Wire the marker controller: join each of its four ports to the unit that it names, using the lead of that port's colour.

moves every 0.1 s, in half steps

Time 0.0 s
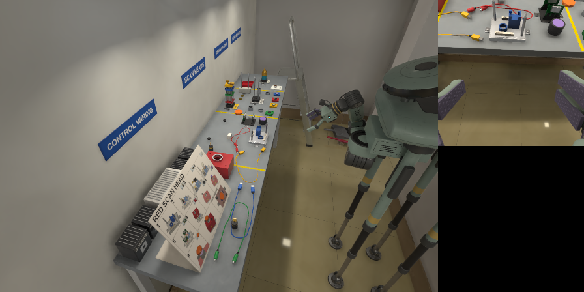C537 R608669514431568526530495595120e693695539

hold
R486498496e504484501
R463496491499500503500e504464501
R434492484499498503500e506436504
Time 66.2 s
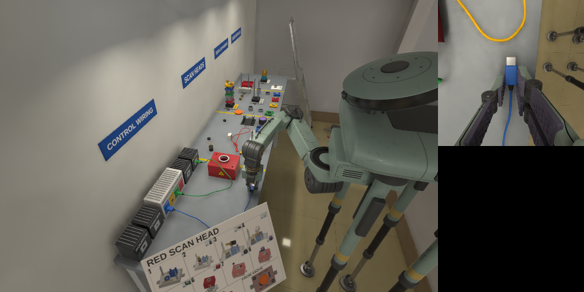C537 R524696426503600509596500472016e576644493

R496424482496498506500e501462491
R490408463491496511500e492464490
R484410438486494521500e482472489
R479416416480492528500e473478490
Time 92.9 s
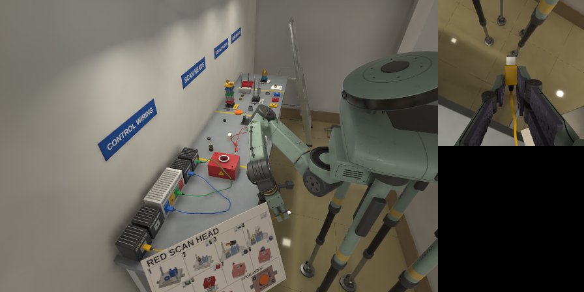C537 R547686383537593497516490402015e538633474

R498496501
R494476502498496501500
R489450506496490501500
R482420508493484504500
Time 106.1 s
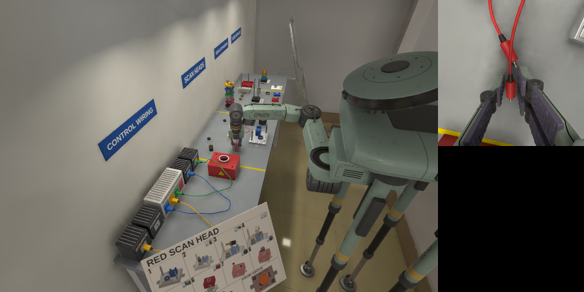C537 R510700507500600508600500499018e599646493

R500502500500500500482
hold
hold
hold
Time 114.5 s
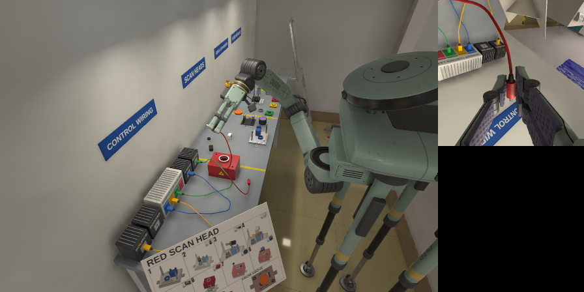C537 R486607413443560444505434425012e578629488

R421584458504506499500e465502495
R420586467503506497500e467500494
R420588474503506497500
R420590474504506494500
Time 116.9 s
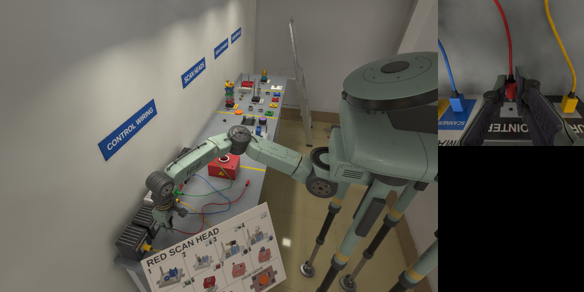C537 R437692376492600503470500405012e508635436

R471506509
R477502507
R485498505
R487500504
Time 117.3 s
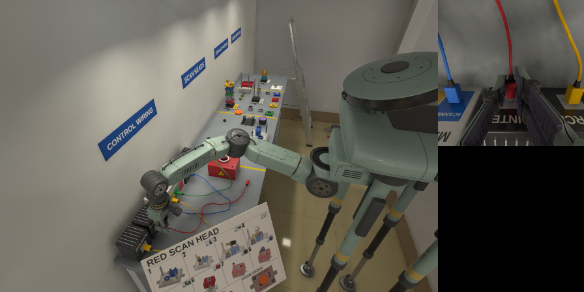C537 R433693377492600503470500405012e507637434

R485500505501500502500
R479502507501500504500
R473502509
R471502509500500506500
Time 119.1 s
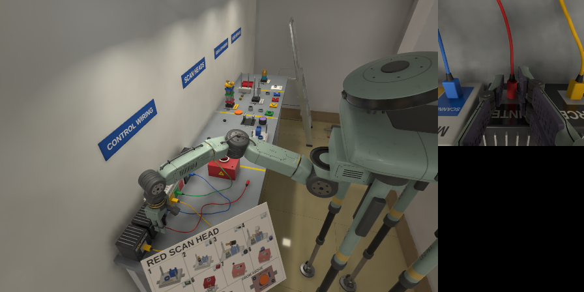C537 R431693378492600503470500404024e506638433

hold
hold
R510476497
R520454496499498504503
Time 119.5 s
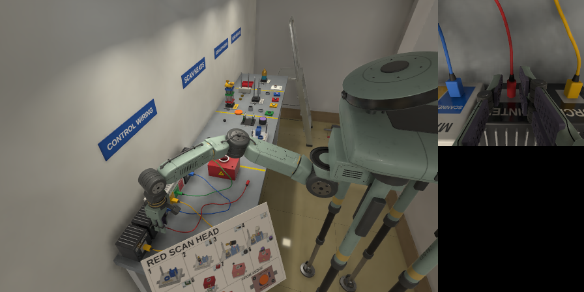C537 R432690377492600502471500404024e506637433

R532444502504492524500
R542448512505484542500e546484590
R544454519510480556500e553500603
R540464520511480560500e551512593
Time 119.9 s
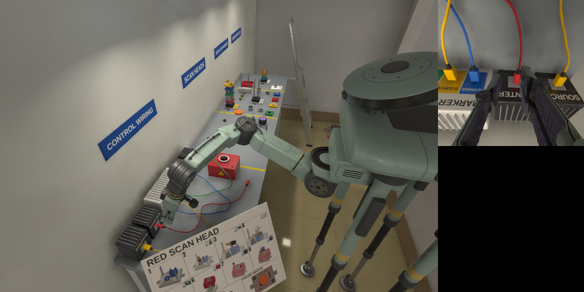C537 R440679380459591505482497402027e515633449

R542466520514478563500e555508583
R552468523519478559500e560496575
R573472535524474541500e564494567
R594480549532468519500e570508572
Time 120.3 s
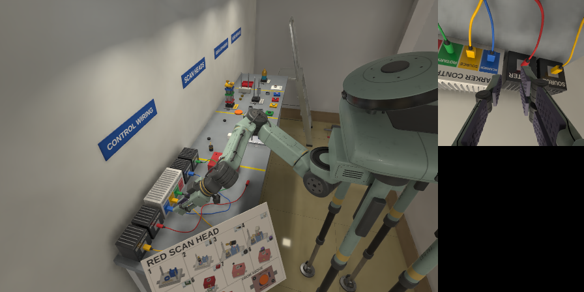C537 R454672386428569506500509400027e528633465

R603490559534466493500
R609498563534466474500
R607502562532466464500
R609504563531464458500
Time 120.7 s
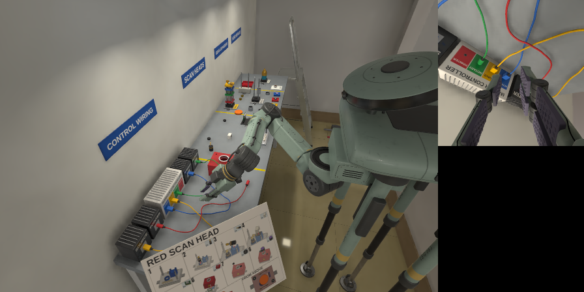C537 R477671400438578506528530409027e545633478

R609504563526464458500
R609504563524462456500
R606510566521458455500e580508533
R601516570520456453500e577512529
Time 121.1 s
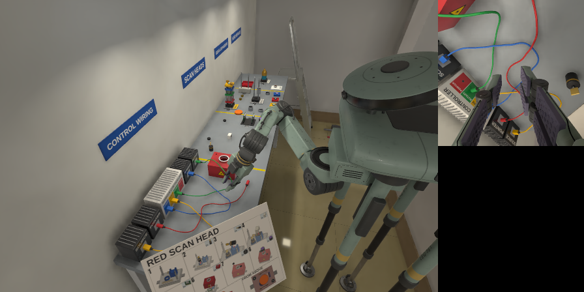C537 R499673414462592507561531427027e562635487

R591530580517454450500e574520526
R578546584513452449500e575512517
R563552583509454451500e573494510
R551552574507460456500e550496505
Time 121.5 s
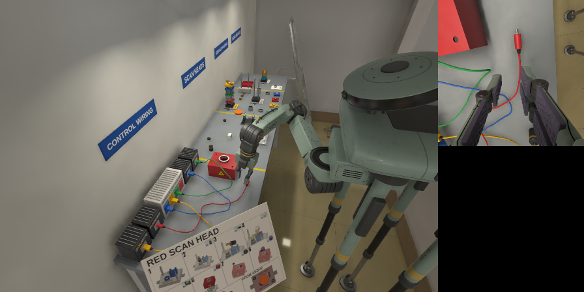C537 R515682431492599508589511455027e579638491

R534548552504472467500e530494501
R517540526501486483500e518486496
R508522510501494491500e509480495
hold
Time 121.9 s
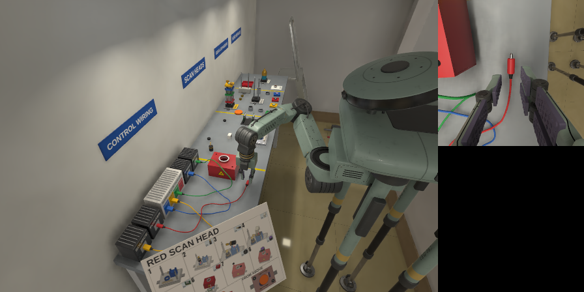C537 R519689437504600509594500465027e584636491

R498500501500500500500
hold
R500502500
R501514502500502500500
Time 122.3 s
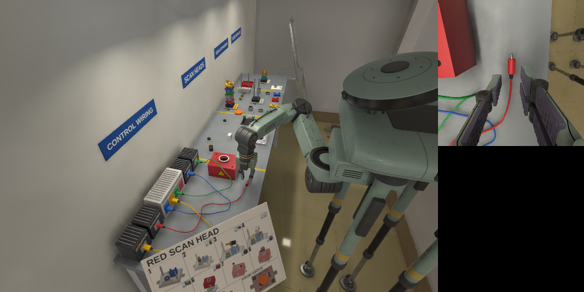C537 R519690437503600509594500465027e584636491

R501530504500504500500
R501536504
R501534502500502500500
R500530500
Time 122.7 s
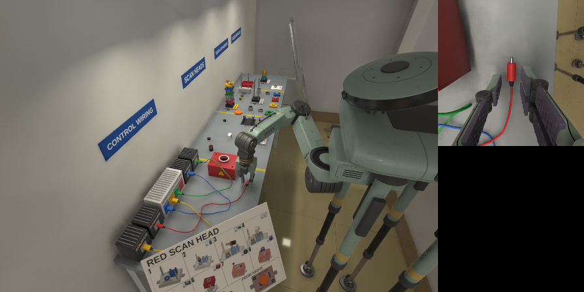C537 R519697438504600509593500463027e584639492

R500526500
hold
R500504500
hold
R500500500500500500473
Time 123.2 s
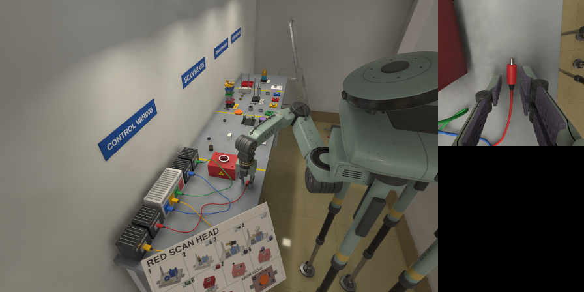C537 R519700438504600509593500463027e584641492

hold
hold
hold
hold
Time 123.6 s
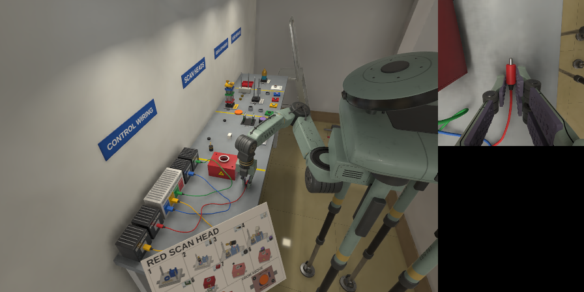C537 R519700438504600509593500463013e584641492

hold
hold
hold
hold
hold
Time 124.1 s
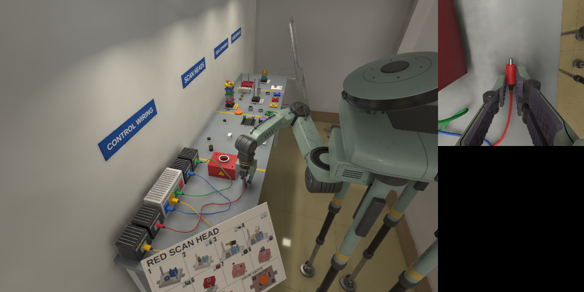C537 R519700438504600509593500463012e584641492

R500478500e505482496
R499450498501498502500
R492422496504492511500
R484408490507482521500
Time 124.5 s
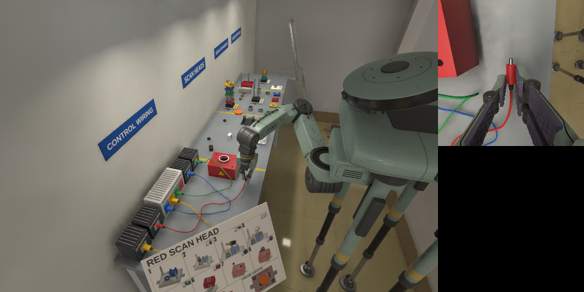C537 R517687437497599511594506467012e585636491

R476412485514470531500e510470491
R468426479521462539500e508476491
R461436477526456542500e500486494
R456444476530452539500e492492496
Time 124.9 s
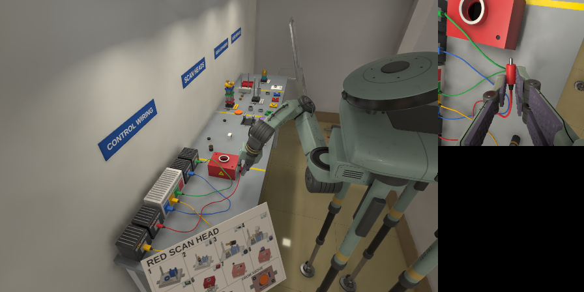C537 R511672433466592521594535498012e586631490

R449454479531450532500e484492497
R444466483536450526500
R436480485538448519500
R433492488537448511500
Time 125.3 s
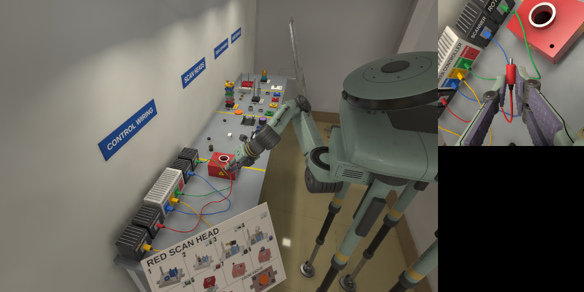C537 R498665429442578526579544543012e581630489

R430498491538448507500e472502497
R428504492542448505500e473498496
R424512491544448505500e471500495
R422522492544448505500e472506497
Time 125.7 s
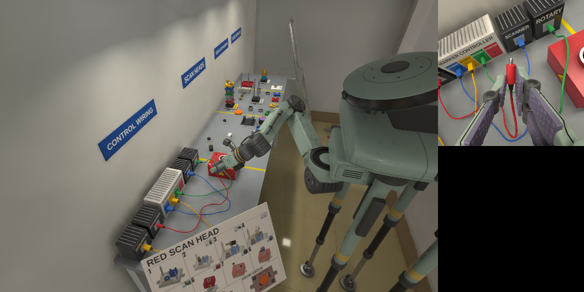C537 R484666427432569525557529576012e574630488

R419544497540450506500e475518502
R418566501537450505500
R428578505528458503500
R441580505520466504500
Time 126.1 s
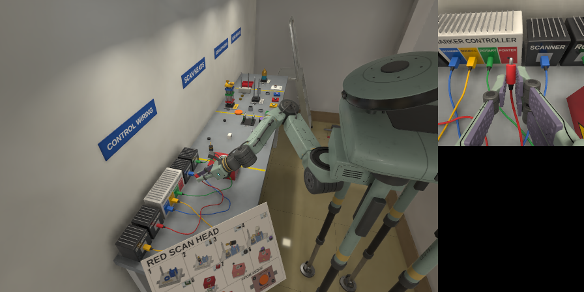C537 R467678427422561517527507596012e569635489

R458568505511476503500
R473550507507486502500
R489526504503494501500
R496510501500498500500
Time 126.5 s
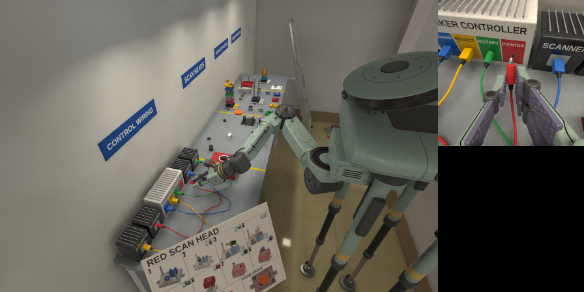C537 R460688428419558511514501599012e567642490

hold
hold
R498502501498502486500
R494504500494504470500
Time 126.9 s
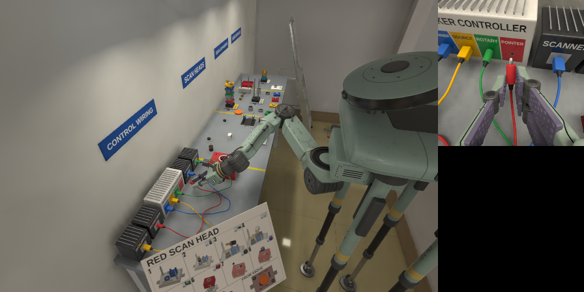C537 R460689428424564511515501599012e566641490

R491506499491508454500
R489506499490510444500e434472467
R485506499488512437500e413504465
R480508498486512433500
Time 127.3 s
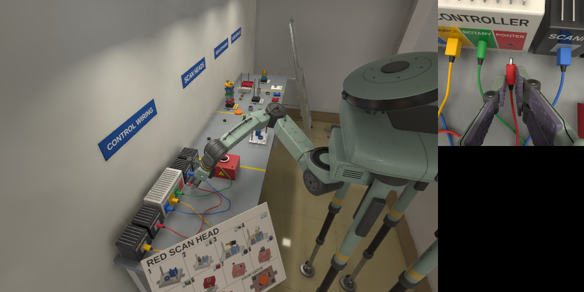C537 R458690428452587510522501598012e553636484

R479508499486512439500
R479506499488510449500
R477502501491508467500
R477502506496504482500
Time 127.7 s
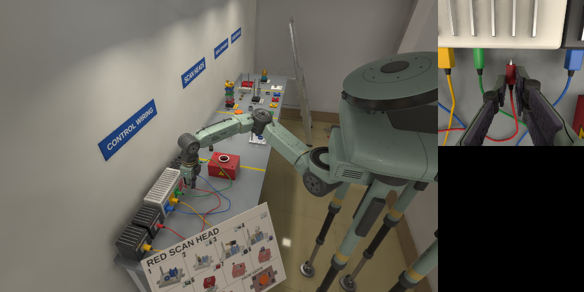C537 R452691428490599503529500596012e536638474

R479500507e482498485
R483500506
R481500506
R479502507501500504500
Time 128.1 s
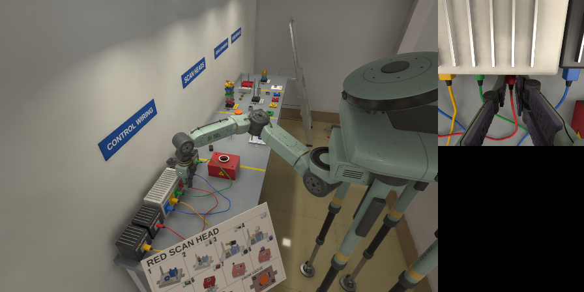C537 R449691429492600503530500595012e533638471

R475502508500500506500
R471502509501500508500
R477502507
R477502507502500508500
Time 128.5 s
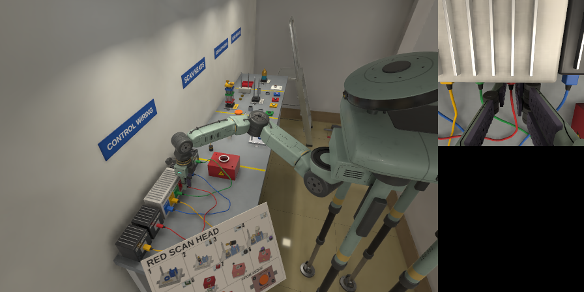C537 R447691430491600503530500595012e532639471

hold
R479502507
R490502503499500504500
R500500500499500503500
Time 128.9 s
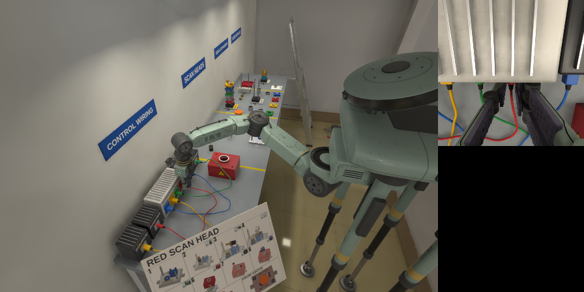C537 R447691430491600503530500595012e532639471

R502500499
R502500499500500500500
hold
hold
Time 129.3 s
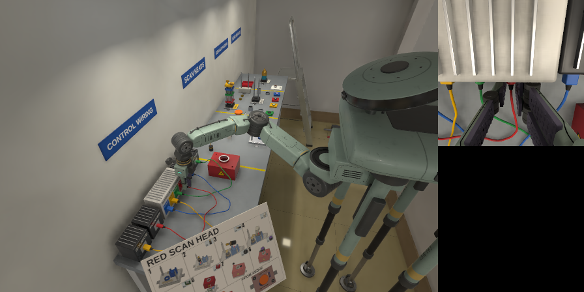C537 R448691430491600503530500595012e532639471

R502500499500500500512
hold
hold
hold
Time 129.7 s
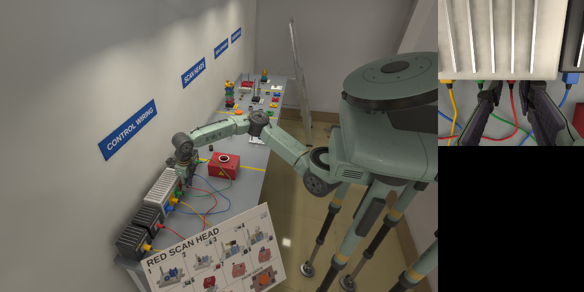C537 R448691430491600503530500595025e532639471

hold
hold
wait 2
R508478498e508480499
R516454492498504501515
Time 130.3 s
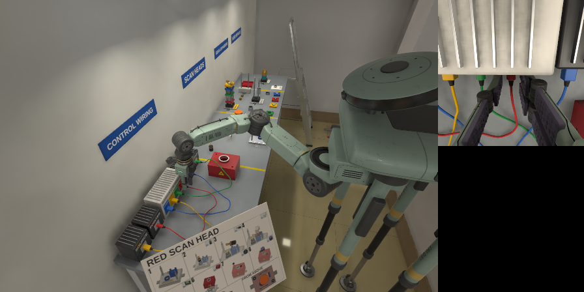C537 R449688429491600503530500595025e533637471

R523426482494518502500
R526408470489534504500e520456496
R524400463484548503500
R522400457480558502500e506476494
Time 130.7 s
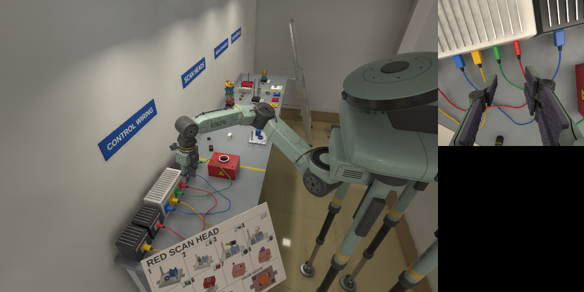C537 R454669423488599496555510583040e537628471

R515408455477560501500
R510418455475562500500
R508424453476562497500e494490487
R508428453476560497500e491490486
